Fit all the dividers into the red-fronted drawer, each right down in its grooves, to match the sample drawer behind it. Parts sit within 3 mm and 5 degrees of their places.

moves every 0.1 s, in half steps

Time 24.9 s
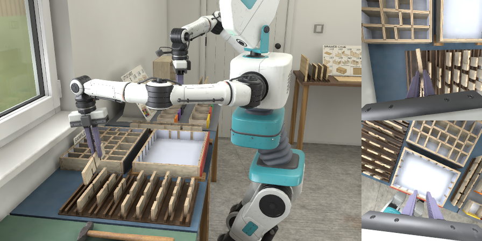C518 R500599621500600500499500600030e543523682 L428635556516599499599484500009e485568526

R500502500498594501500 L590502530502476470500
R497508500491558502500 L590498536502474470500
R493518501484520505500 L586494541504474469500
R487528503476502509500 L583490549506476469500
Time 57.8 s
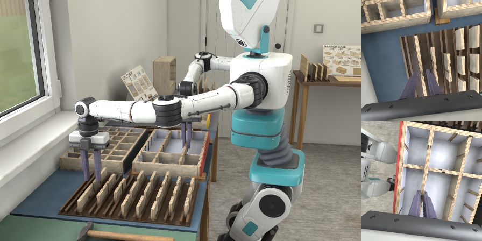C518 R508654623500600500401500514009e529570693 L423650540500600500599500485030e492578510

R500532500
R500524500
hold
hold
R500502500500500500521
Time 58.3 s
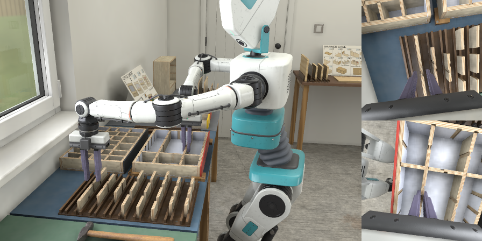C518 R508658623500600500401500514009e529572693 L423650540500600500599500485030e492578510

hold
hold
hold
hold
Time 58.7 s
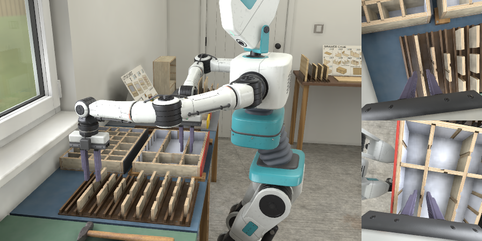C518 R508658623500600500401500514030e529572693 L423650540500600500599500485030e492578510

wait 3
L500508500
L500516500
L499528498
L499534498
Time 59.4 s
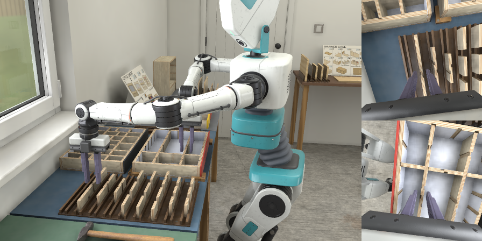C518 R508658623500600500401500514030e529572693 L423653540500600500599500484030e492579511

L499530498
L500520500
L500508500
hold
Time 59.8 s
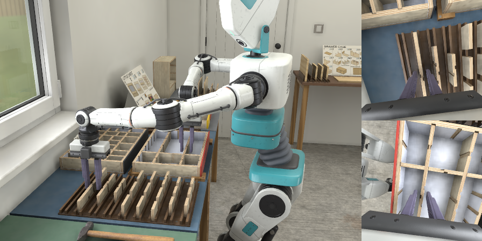C518 R508658623500600500401500514030e529572693 L423659540500600500599500484030e492581511

L500500500501498502470
hold
L500500500500500500500
hold
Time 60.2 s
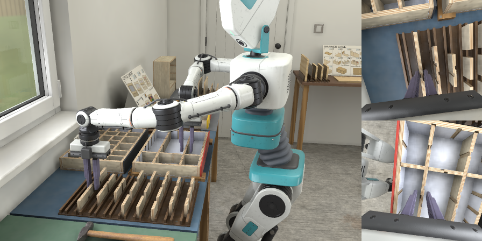C518 R508658623500600500401500514030e529572693 L423659540500600500599500485010e492581511

hold
hold
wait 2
R500478500 L500476500
R500456503500502500500 L501448502
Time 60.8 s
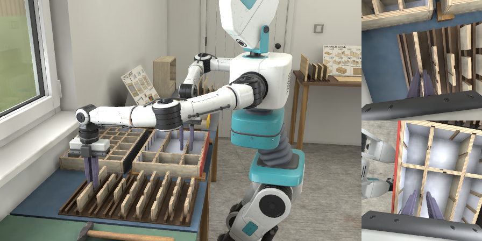C518 R508657623500600500401500514030e529571693 L423657540500600500599500485009e492580511

R503444513500508500500 L506426508500496500500
R508444527500518500500 L516422520500492500500
R511456543500528500500 L535448547502480499500
R514470556500534500500 L553480573500468497500
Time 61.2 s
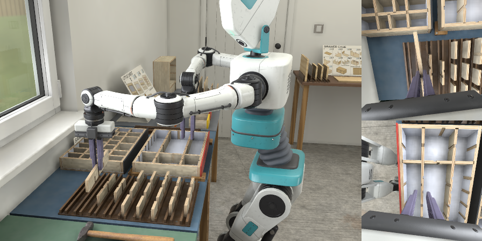C518 R509644631500600500405500531030e532565700 L429642548499600500600501497009e493575508

R515476560500538500500e535478551 L561496587499464498500
R515478560502538499500e538478551 L564498590500462500500
R515478560500538497500e539482546 L565500589502462499500
R515476560502538499500e542486546 L565500589502462499500
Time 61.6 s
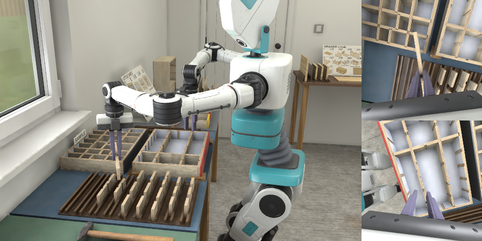C518 R512639644500600500418500558030e541560711 L442642568499600499597501525009e492575510

R515476560502538499500e545490546 L565500591502460499500
R513478561500538500500e549490545 L565500591502460499500
R515478560500538500500e551486541 L565500589502462499500
R515476560502538499500 L565500589502462499500
